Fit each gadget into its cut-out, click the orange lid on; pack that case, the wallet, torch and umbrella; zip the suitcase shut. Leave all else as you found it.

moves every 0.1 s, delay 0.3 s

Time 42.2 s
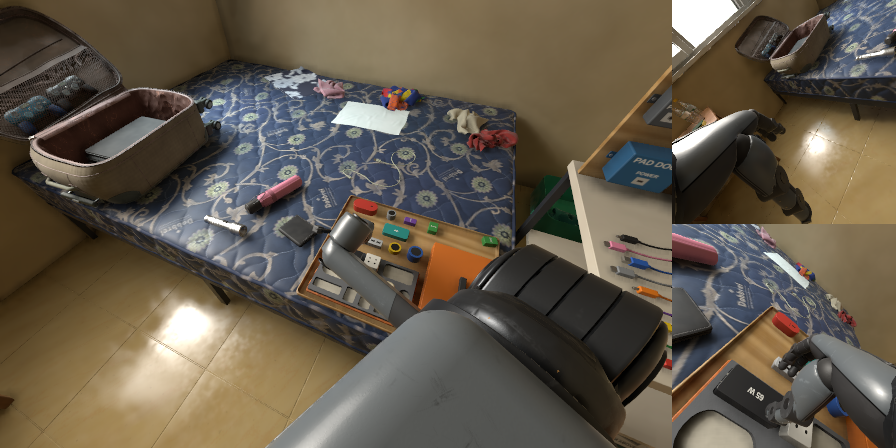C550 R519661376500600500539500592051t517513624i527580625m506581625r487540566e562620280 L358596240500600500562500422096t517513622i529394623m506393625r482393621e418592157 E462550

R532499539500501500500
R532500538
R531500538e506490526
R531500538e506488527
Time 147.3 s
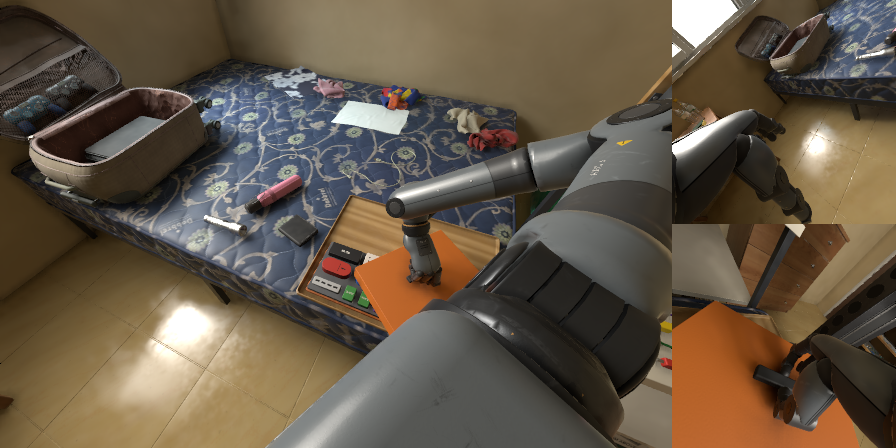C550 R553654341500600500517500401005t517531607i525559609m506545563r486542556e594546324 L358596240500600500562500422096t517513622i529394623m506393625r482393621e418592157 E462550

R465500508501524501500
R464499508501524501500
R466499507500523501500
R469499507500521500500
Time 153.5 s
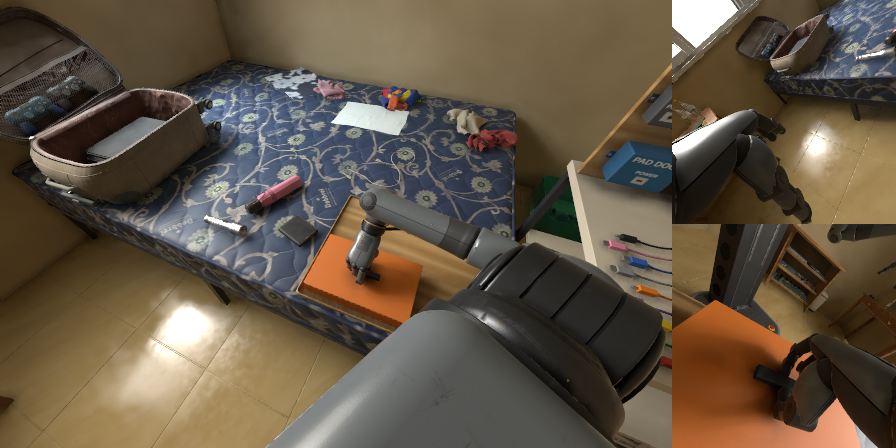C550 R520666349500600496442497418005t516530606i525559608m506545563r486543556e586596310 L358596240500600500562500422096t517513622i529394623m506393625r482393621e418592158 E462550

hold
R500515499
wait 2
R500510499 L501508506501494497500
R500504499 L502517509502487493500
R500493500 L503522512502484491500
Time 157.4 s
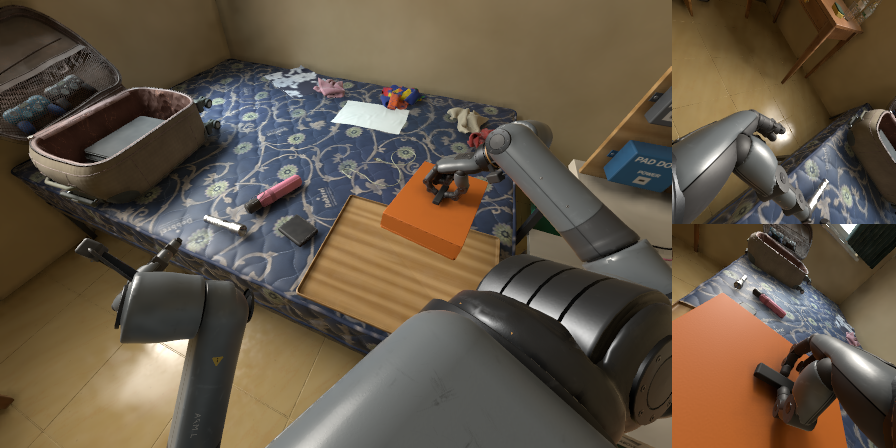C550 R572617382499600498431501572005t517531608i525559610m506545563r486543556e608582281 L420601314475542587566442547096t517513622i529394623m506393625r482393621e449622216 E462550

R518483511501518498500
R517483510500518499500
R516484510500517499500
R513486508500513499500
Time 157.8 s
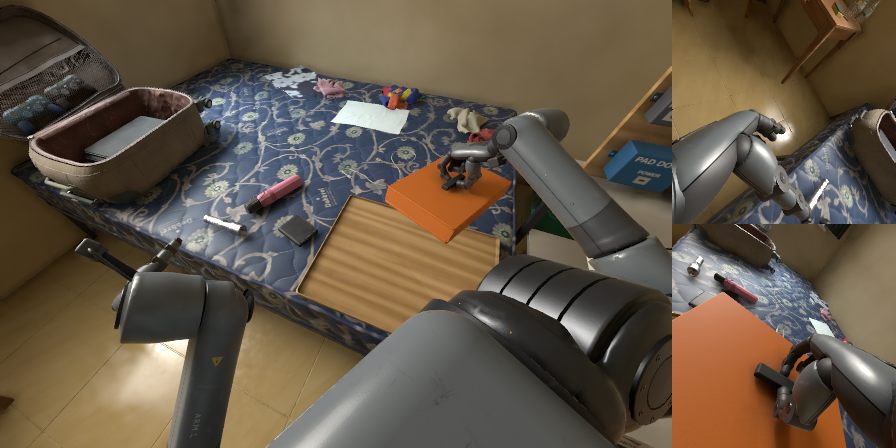C550 R580611387500600498453501588005t517531608i525559610m506545563r486543556e608581281 L420601314475542587566442547096t517513622i529394623m506393625r482393621e449622216 E462550

R510487506500510499500
R506489504500508499500
R504491502501505499500
hold
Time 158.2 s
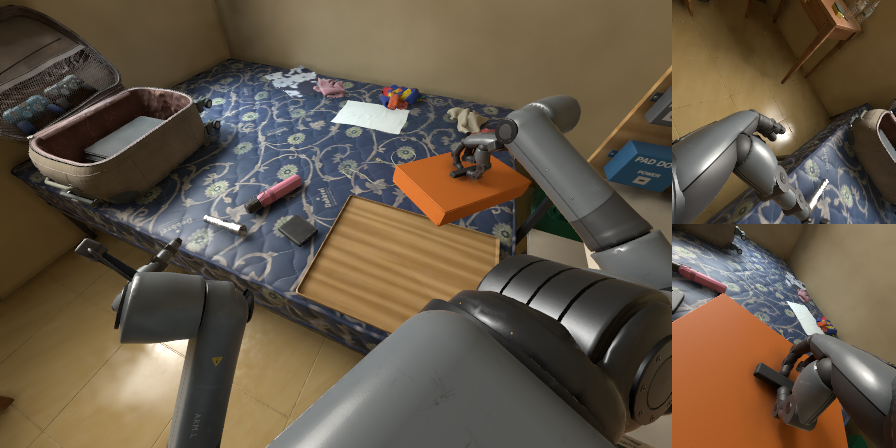C550 R586607391500600498473502596005t517531608i525559610m506545563r486543556e608580283 L420601314475542587566442547096t517513622i529394623m506393625r482393621e449622216 E462550

R500495499500501500500
hold
hold
Rt503517491i499484489
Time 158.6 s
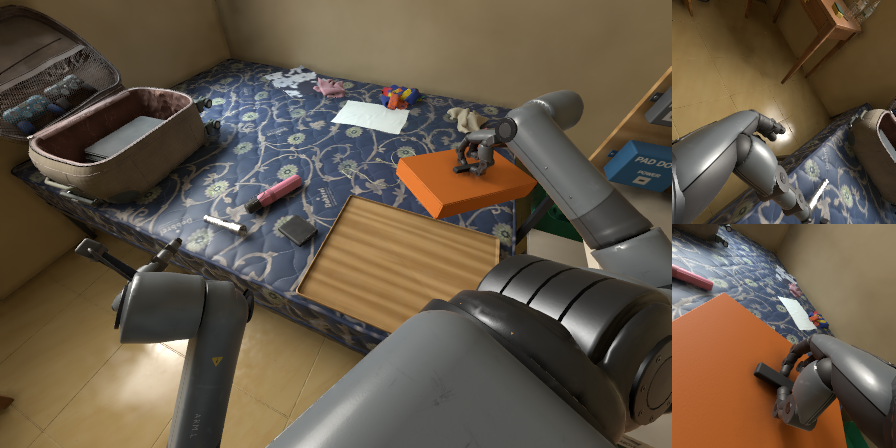C550 R588606392500600499477501597005t517531608i525559610m506545563r486543556e608580284 L420601314475542587566442547096t517513622i529394623m506393625r482393621e449622216 E462550

hold
R499494499 L499499498
R499493498
L499500498
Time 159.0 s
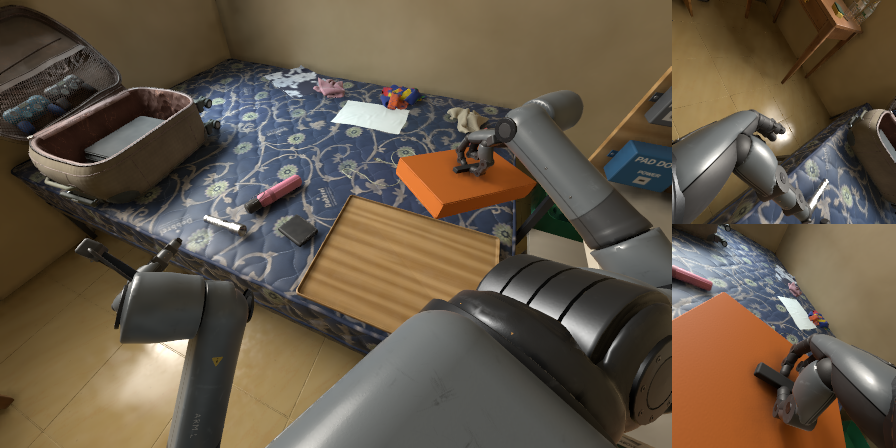C550 R587606392500600499478501598005t517531608i525559610m506545563r486543556e608580284 L420601314475542587566442547096t517513622i529394623m506393625r482393621e449622216 E462550

hold
hold
hold
B500500504
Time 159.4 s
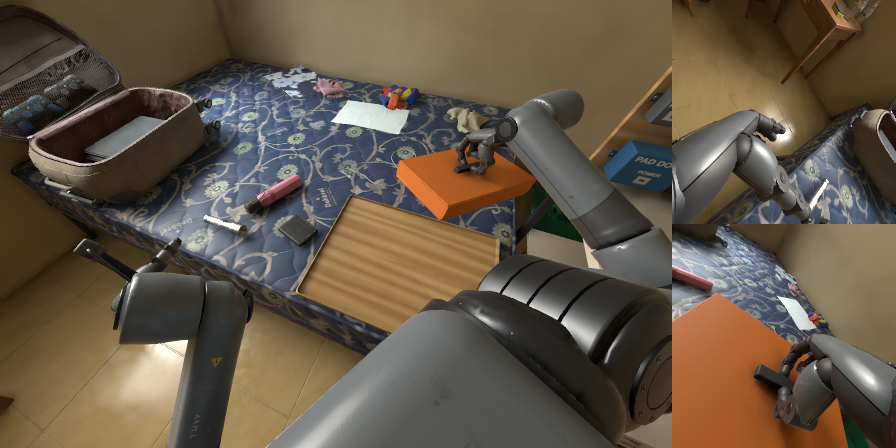C550 R587605392500600499478501598004t516531608i525559610m506545563r486543556e609580284 L420601313475542587566442547096t517513622i529394623m506393625r482393621e449622216 E462550

B500500514
B500500530
R497494500 L498500498 B500500546
R496494500499499499500 B500500559
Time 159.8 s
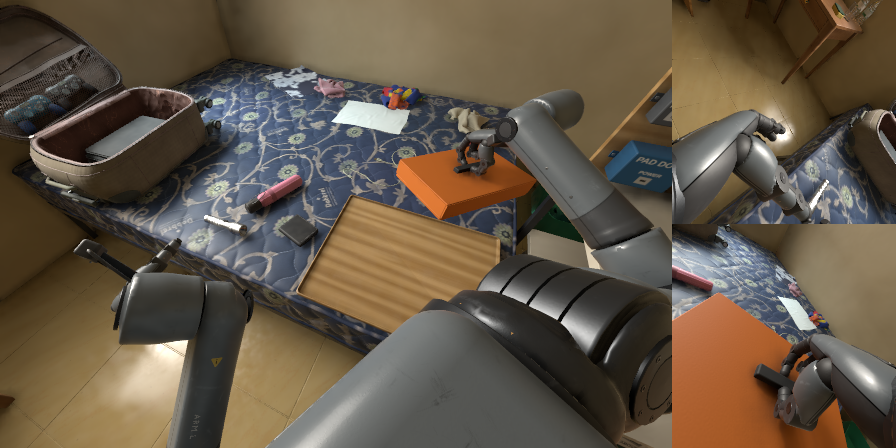C550 R587606392500600499478501598004t516531608i525559610m506545563r486543556e608580283 L420601313474542587566442547096t517513622i529394623m506393625r482393621e449622216 E462550

L498500498 B500500566
R498495499 B500500570
R499495499500500500500 B500500571
B500500569
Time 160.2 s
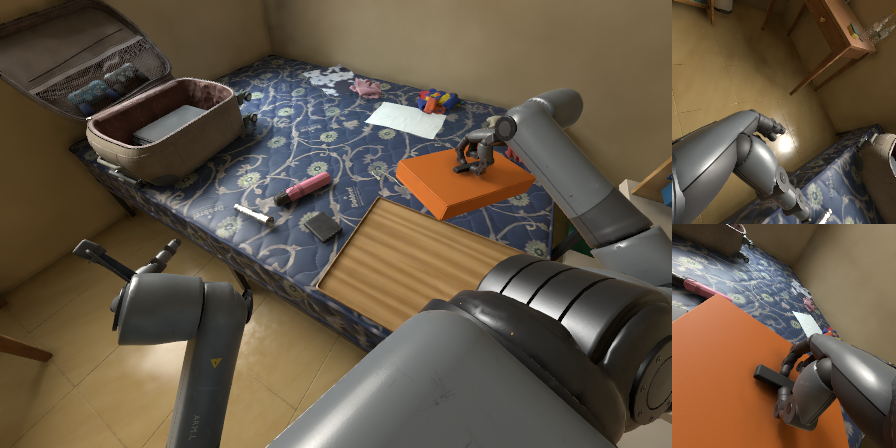C550 R587605392500600498477502597004t516531608i525559610m506545563r486543556e609579284 L420601313475542587566442547096t517513622i529394623m506393625r482393621e449622216 E462550

B500500563
B500500552
R500495498 B500500540
R501495498 B500500525
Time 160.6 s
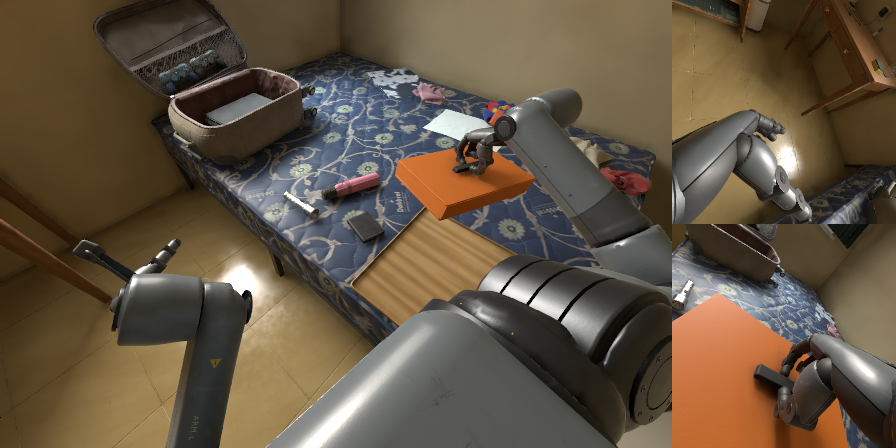C550 R587605392500600498477502597004t516531608i525559610m506545563r486543556e610579282 L420601313475542587566442547096t517513622i529394623m506393625r482393621e449622217 E462550

R502495498 L500499499
R502495498500501500500 L501499500
hold
hold
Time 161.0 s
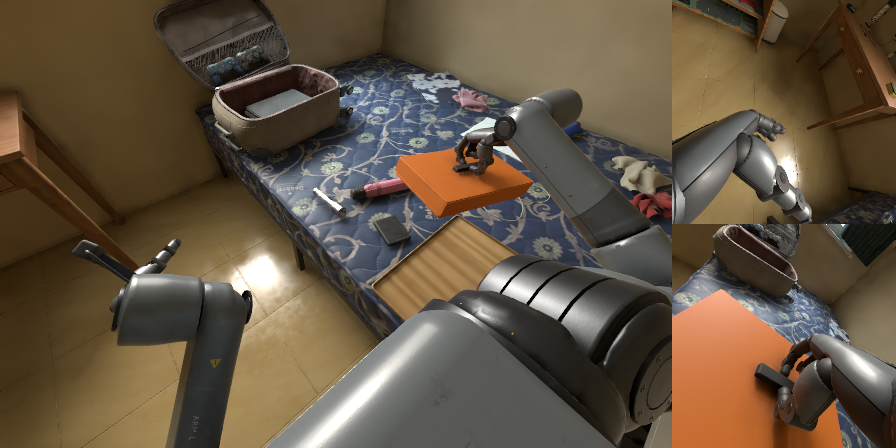C550 R587605392500600498477502597004t516531608i525559610m506545563r486543556e609579284 L420601313475542587566442547096t517513622i529394623m506393625r482393621e449622216 E462550

hold
hold
hold
hold
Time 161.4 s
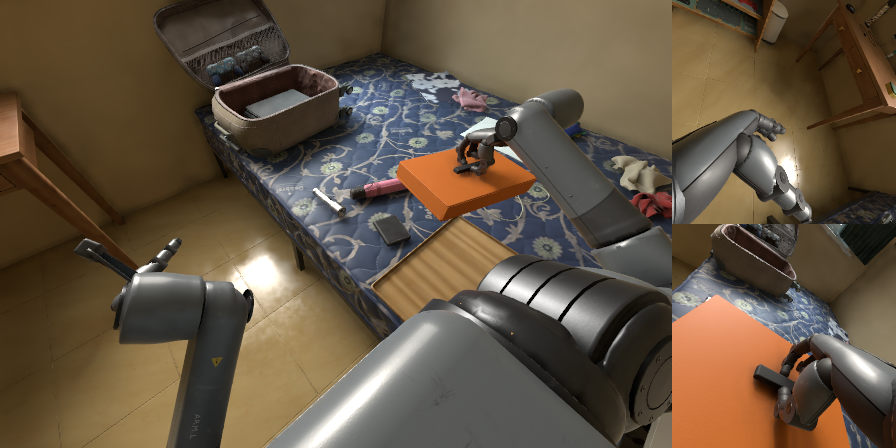C550 R587605392500600498478502597004t516531608i525559610m506545563r486543556e609579284 L420601313475542587566442547096t517513622i529394623m506393625r482393621e449622216 E462550

hold
hold
hold
hold
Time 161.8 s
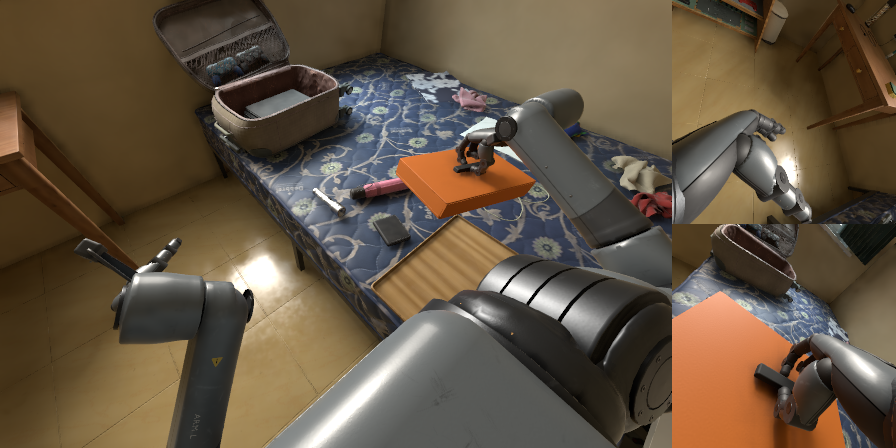C550 R587605392500600498478502597004t516531608i525559610m506545563r486543556e608579284 L420601313475542587566442547096t517513622i529394623m506393625r482393621e449622216 E462550

hold
hold
hold
hold
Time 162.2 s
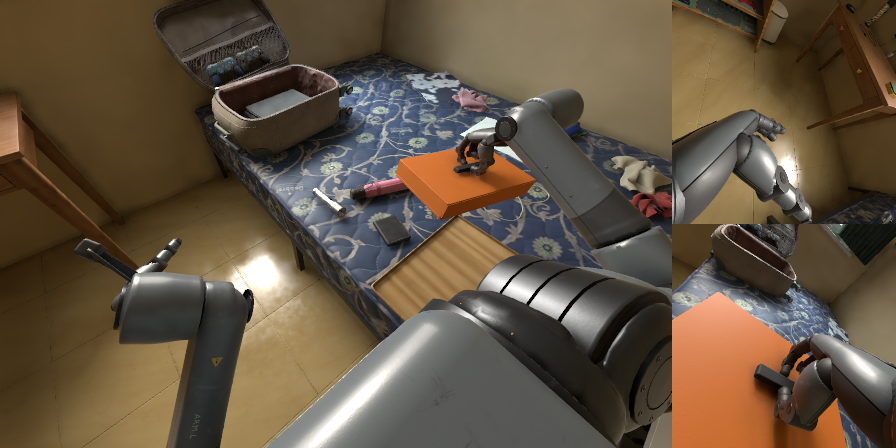C550 R587605392500600498478502597004t516531608i525559610m506545563r486543556e608579284 L420601313475542587566442547096t517513622i529394623m506393625r482393621e449622216 E462550

hold
hold
hold
B503500500
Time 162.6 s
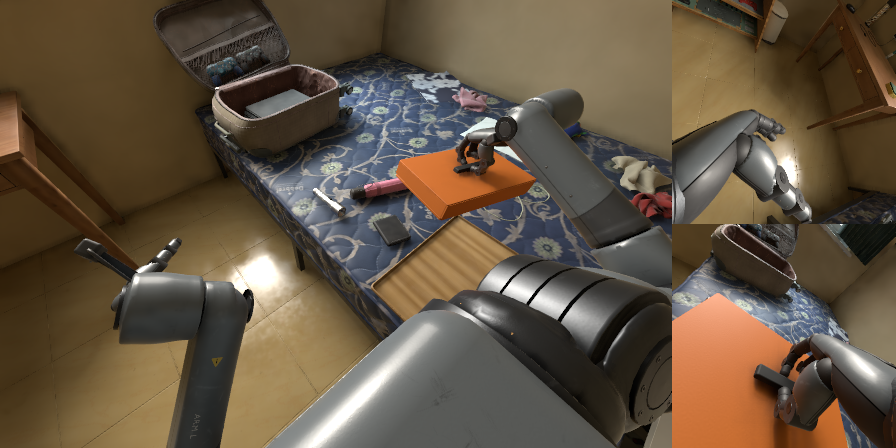C550 R587605392500600498478502597004t516531608i525559610m506545563r486543556e608579284 L420601313475542587566442547096t517513622i529394623m506393625r482393621e449622216 E462550

B508500500
B513500500
B518500500
B523500501
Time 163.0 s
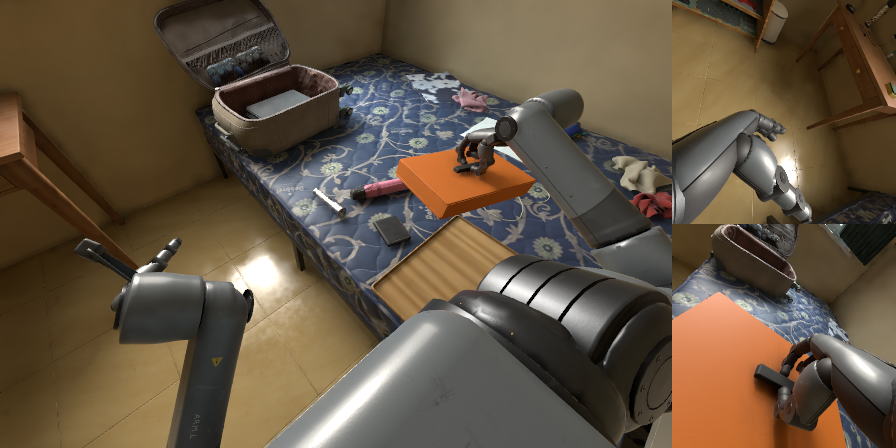C550 R587605392500600498478501597004t516531608i525559610m506545563r486543556e608579284 L420600314474542587566442547096t517513622i529394623m506393625r482393621e448622217 E462550

B528500502
B532500502
B537500502
B542500502
